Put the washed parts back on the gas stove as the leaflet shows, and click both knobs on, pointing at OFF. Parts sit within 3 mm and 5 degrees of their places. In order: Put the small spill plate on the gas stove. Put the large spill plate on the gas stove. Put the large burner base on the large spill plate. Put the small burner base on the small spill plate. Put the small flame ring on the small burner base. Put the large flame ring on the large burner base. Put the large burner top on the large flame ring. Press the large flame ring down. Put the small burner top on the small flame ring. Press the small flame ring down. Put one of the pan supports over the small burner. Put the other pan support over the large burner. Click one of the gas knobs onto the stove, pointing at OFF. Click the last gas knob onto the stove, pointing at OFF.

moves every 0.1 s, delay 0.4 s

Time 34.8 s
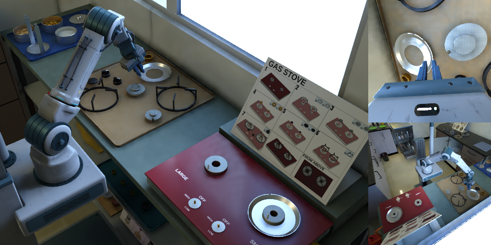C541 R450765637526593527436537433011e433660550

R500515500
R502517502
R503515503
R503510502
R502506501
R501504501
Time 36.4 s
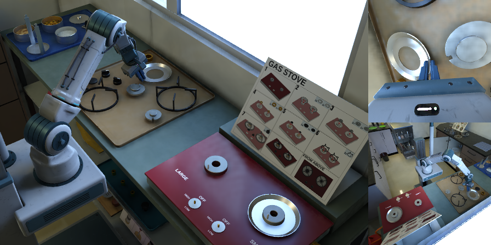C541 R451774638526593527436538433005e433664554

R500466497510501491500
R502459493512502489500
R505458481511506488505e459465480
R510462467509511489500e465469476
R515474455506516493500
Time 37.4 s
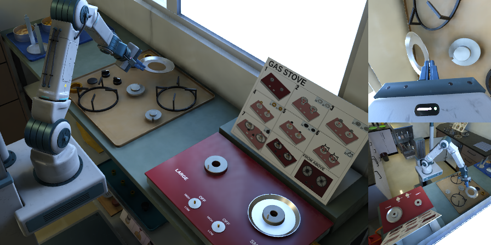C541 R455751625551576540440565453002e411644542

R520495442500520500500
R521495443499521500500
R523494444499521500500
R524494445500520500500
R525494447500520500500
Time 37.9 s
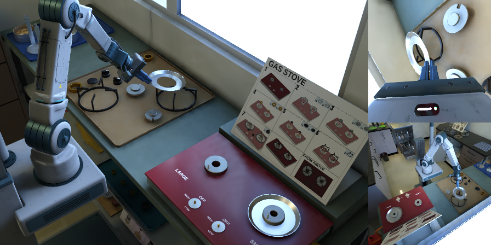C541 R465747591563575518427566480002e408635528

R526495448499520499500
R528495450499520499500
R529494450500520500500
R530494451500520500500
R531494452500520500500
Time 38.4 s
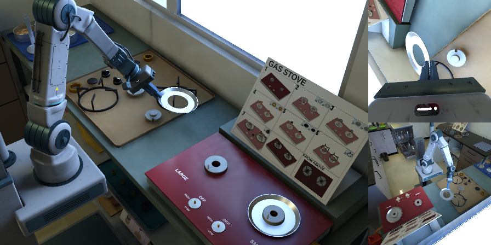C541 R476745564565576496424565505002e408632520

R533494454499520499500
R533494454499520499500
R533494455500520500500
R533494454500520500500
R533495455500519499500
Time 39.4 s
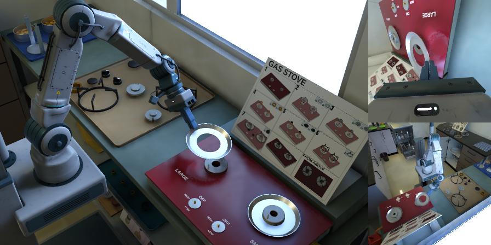C541 R509739514545576453448565555002e423635516

hold
hold
hold
hold
R501507500499500499500
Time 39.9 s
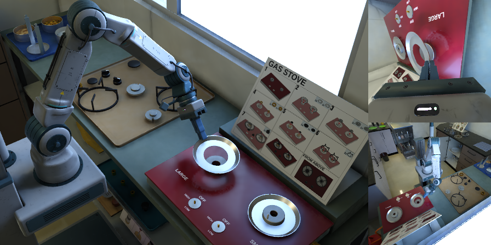C541 R515742505539575447455566561002e430638517

R502515500
R502522501499500499500
R501523500
R500518500
R500512500
R500509500
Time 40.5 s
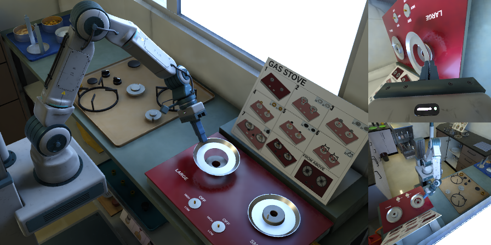C541 R515746505539575446456567560002e432640519

R499508501
R499507501
R499508501
R500509501
R500508501
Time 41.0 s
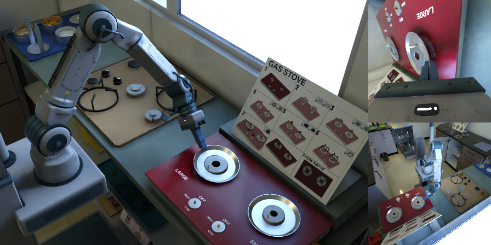C541 R516754505540574446456567560002e436644524

hold
R499502500
hold
hold
R500499500501500500510
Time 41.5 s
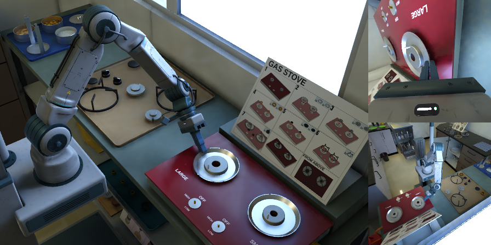C541 R515758506540574446456567560002e438646527

R500498500501500500508
hold
R500500500
hold
hold
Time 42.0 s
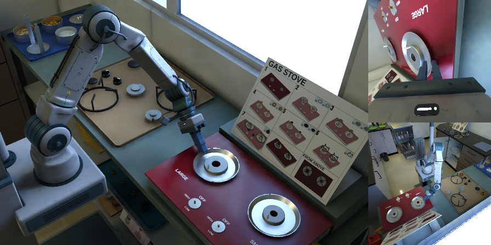C541 R515758506540574446457567560011e438646527

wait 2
R496490505
R492480511500501500503
R486477520502505501500
R482481527504510503504
R478491535505514504500
R475500540506517504503
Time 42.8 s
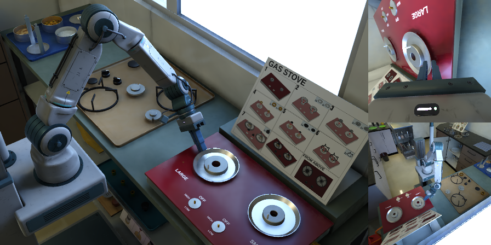C541 R513754508540574446457567560013e435644525

R473505542507518504500
R473505542508518503504
R473505541509518503500
R473505542508518502504
R473505542508518502500
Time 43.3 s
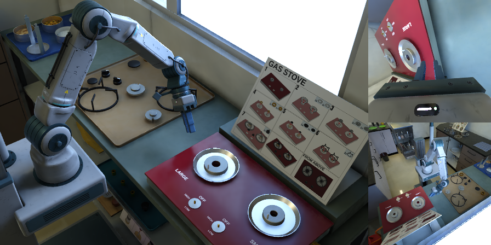C541 R503749524524581446468559574020e432643526

R473505542509518501504
R473505541509518500500
R473504541509517500504
R473504542508517500500
R473505542508518499504
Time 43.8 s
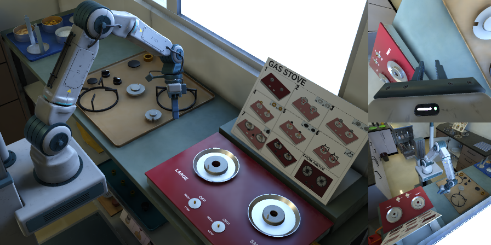C541 R489752547504589454493546589032e432645532

R473505542508518498500
R473505542509517498504
R473505542509517497500
R473505542508518496503
R473504542507518496500
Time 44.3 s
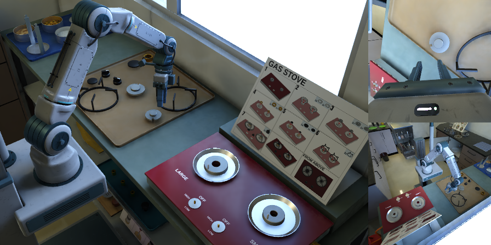C541 R474754569493595469524532592040e429647537

R473504542507518496504e489502509
R473505541508517495500
R473505541507517495504
R473505541506517495500
R476506538506516494500
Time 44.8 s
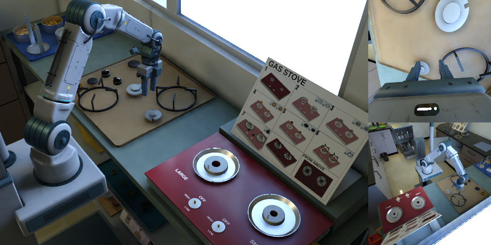C541 R460757592491599486554517582051e423648543

R482510527505512495500
R490513515503507498500
R497510506
hold
R500500500
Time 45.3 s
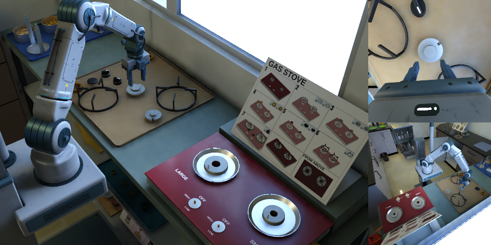C541 R447760613499600499577502563055e415651550

hold
hold
hold
R500505500
R500510500
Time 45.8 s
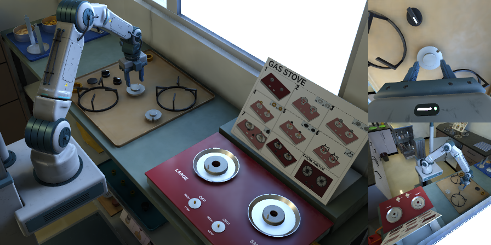C541 R445763616500600500580500560055e413653553

R500512500
R500511499500501499500
R500510499
R499508500500500500500
R500505500
R500502500
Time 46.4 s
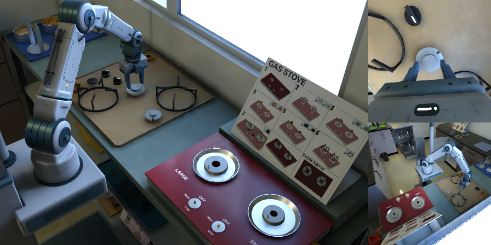C541 R445767616500600500580500560055e413654554

R500501500
R500500500500500500475
hold
hold
hold
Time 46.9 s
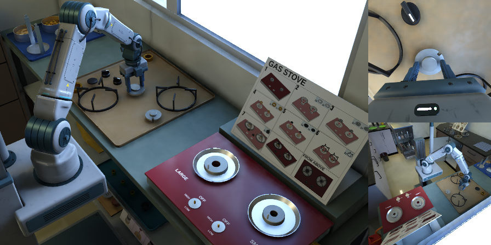C541 R445770616500600500580500560055e414656556

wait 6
R502488496500498500500
R505479492500496500500
R512478481500490500500
R518485472500484500500
R522489467500482500500
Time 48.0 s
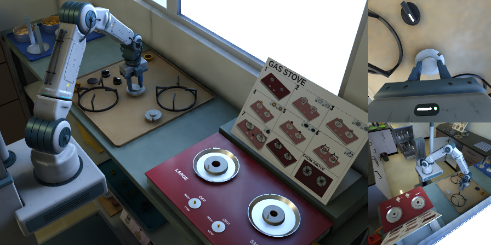C541 R445770616500600500580500560041e414656556

R522491467500481500500
R522493467499481500500
R522493466499481500500
R522493466500481500500
R522493466500482501500
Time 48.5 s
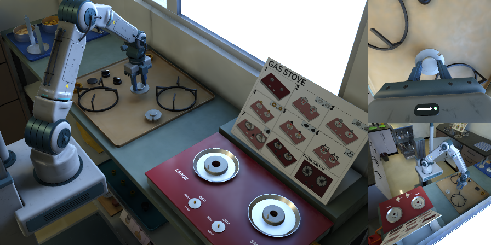C541 R453761603500600501564499577041e418647543

R521493467499482501500
R522493467499481500500
R522493466500481500500
R522493466500481500500
R522493466500481500500
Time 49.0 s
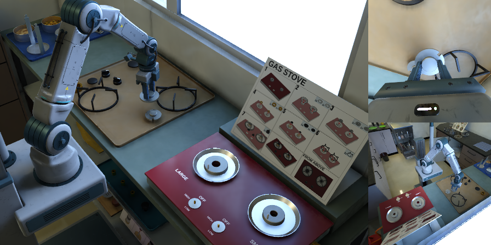C541 R464758587500600500536500593041e423643534

R521493467500481500500
R522493466500481500500
R522493466500481500500
R522493467500481500500
R522493467500481500500
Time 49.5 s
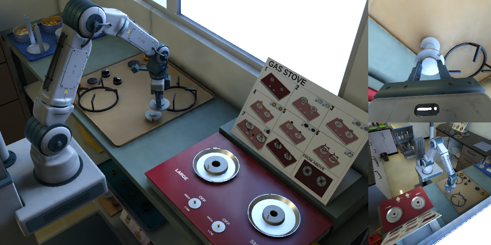C541 R475755569500600500502500600041e427639523

R522493467499481500500
R522493466499482500500
R522493466500482500500
R522493466500481500500
R522493467500481500500
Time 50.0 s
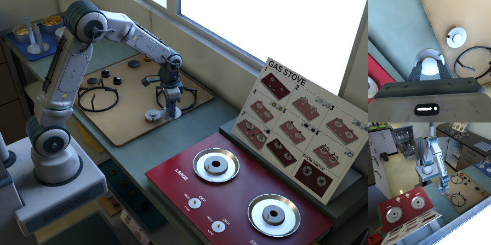C541 R487751551500600500467500595041e431637512

R521493467500481500500
R522493466500481500500
R522494466500481500500
R522494467500481500500
R522493466500481500500
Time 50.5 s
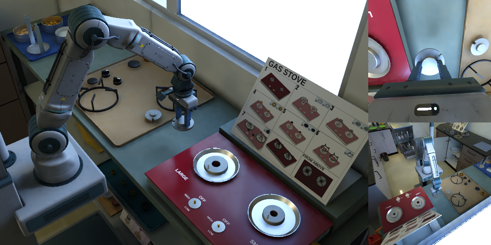C541 R498748533500600500437500578041e434637504

R522492466500481500500
R522493467500481500500
R521494467500481499500
R521494466500481499500
R521494467500482500500
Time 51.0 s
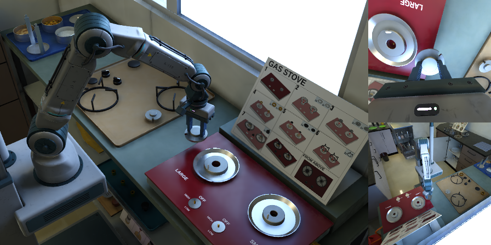C541 R510745515500600500414500552041e439639495

R520495470500483500500
R514503478499488500500
R508509487499493500500
R504508495500497500500
hold
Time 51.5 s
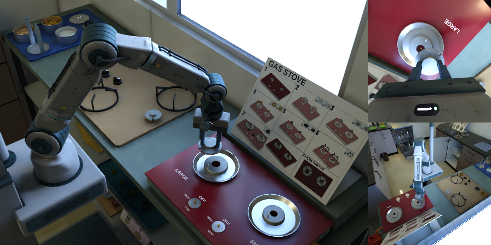C541 R521741497500600500402500519041e444642486

hold
hold
hold
hold
R499503501
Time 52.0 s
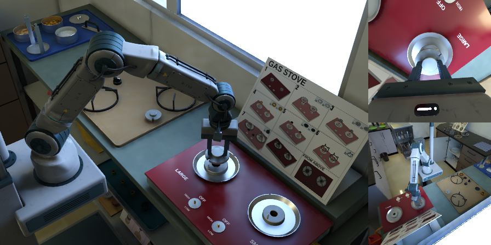C541 R525744490500600500400500507041e448645483

R499507501500499500500
R499510500
R500511500500500500500
R500511500
R500510500
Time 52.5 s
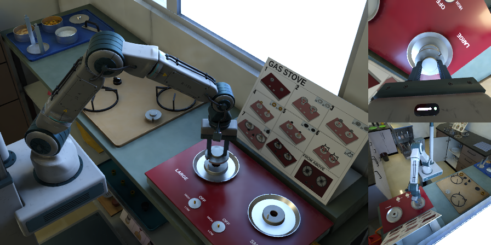C541 R525745491500600500400500507041e448645483

R500509500
R500508500
R500508500e503503496
R499507500
hold
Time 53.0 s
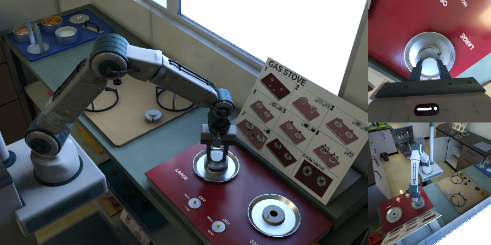C541 R525750491500600500400500506041e451646483

hold
hold
hold
R500500500500500500512
hold
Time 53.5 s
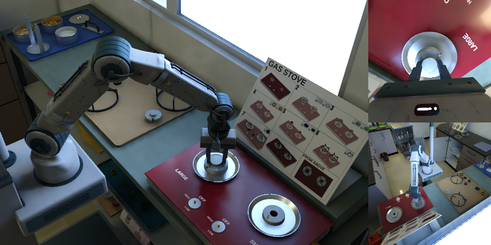C541 R525754491500600500400500506041e452648482

hold
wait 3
R497489504500501500500
R492481511501503500500
R482485526501506500500
R472496539502509500497
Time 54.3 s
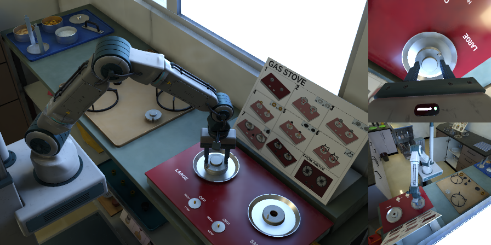C541 R525754491500600500400500506053e452648482

R467502546502510500500
R466503547502511499500
R466504547503511500500
R466504547503511500500
R466504547502511499500
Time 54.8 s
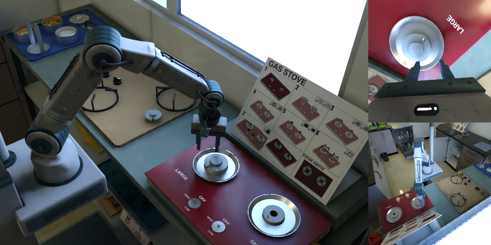C541 R516749503500600502401500517050e446643486

R466505547502511499497
R466505547502511500500
R467504546503511500500
R467504547503511499500
R466504547502511499500
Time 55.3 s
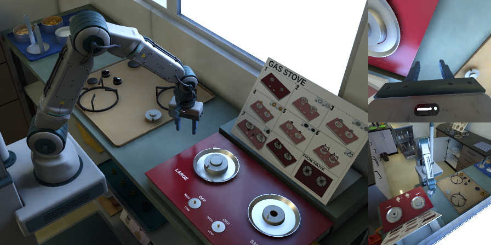C541 R498751529503600506407501536050e436637496

R466504546502511499500
R467505546502511499497
R468509544502510499500
R472514539502509499500
R481519525501506499500
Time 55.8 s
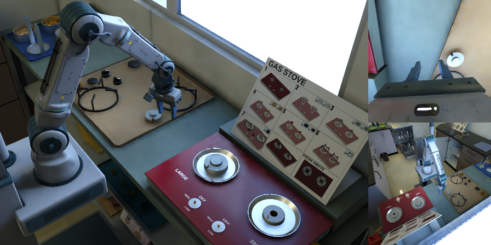C541 R479754556506599509417500556047e428635509

R492521511
R498514503501501500500
hold
hold
hold
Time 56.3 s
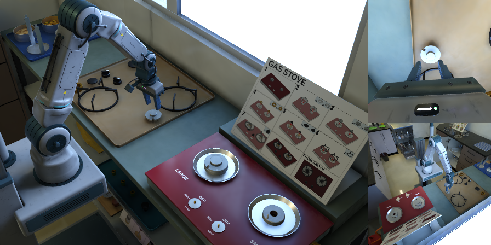C541 R467761572510599510425501566044e425637519

hold
hold
R500505500
R501510500
R501513500
R500512500
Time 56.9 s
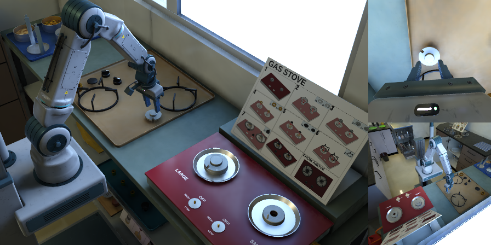C541 R467763572509599511426500567044e427638521

R500510500
R500508500
R500505500
hold
R500501500
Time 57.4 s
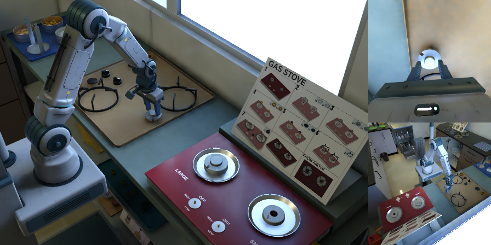C541 R467768572509599511426500567044e429640524

R500501500500500500474
hold
hold
hold
hold
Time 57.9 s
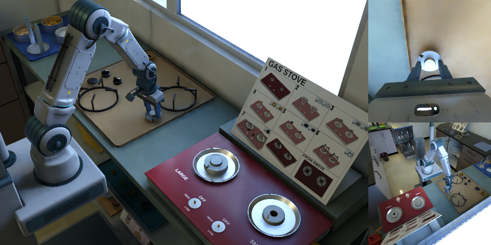C541 R467770572509599511426500567043e430642525

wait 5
R500489499
R503478495500501500500
R512471484500503500500
R522472472500506500500
R529478463500508500500
R532485458500508500500
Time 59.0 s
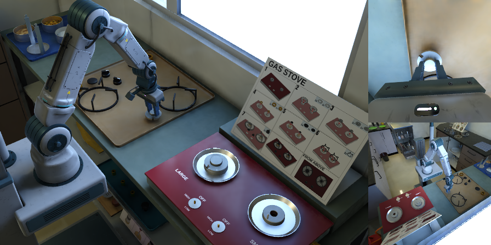C541 R468767572510599511426500567029e430641524

R533489456500508500500
R533490456500508500500
R532489457499509500500
R533489458499509500500
R533490457500509500500
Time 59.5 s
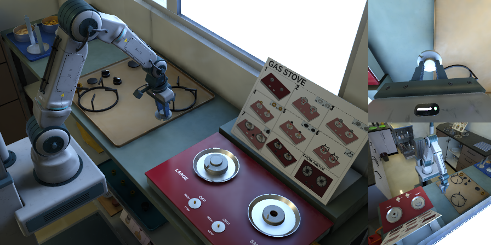C541 R480756555511599510434500575029e427635512

R533490456500508500500
R532490456500508500500
R533489458500508500500
R533489457500509499500
R533490457499509499500
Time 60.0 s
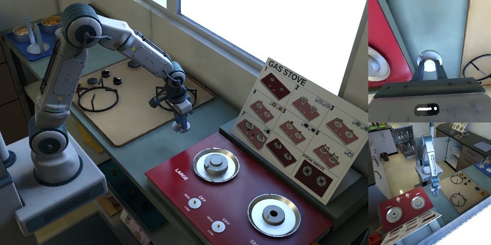C541 R498751532512599508447500585029e430635503

R532490457499508500500
R533489457500508500500
R533490457500509500500
R533490457500509499500e518510484
R532490457500508499500
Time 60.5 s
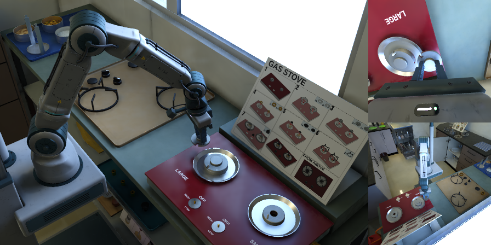C541 R515745509513599505460500592029e435637496

R532489457500508500500
R532489457500509500500
R533490458500509500500
R532490457500508499500
R532490457499508499500
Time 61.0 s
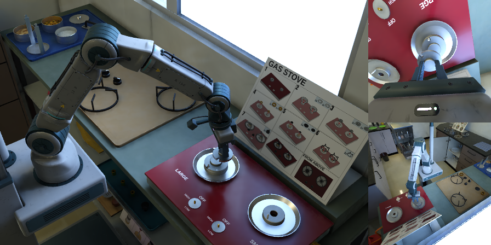C541 R532739486514599504475500597029e445642488

R532490457499508500500
R533490458500509500500
R533493457500509499500
R531498459500508499500
R526512466500506500500
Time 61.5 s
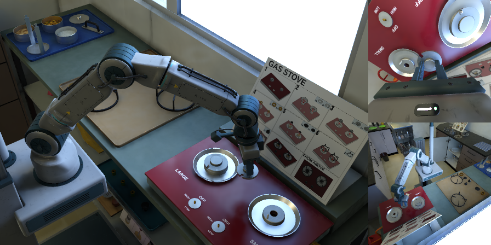C541 R549734463514599501490500600029e457652480

R520526474500505500500
R511529486499503499500
R504523495
R500511500
hold
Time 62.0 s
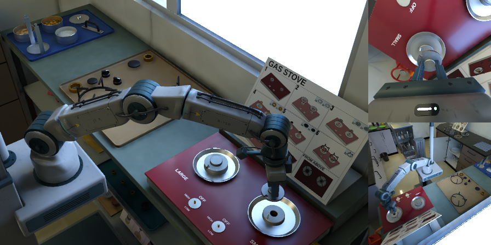C541 R564735442513599500504499600029e472673469

hold
R500499501
hold
R500503500500499500500
R500506500
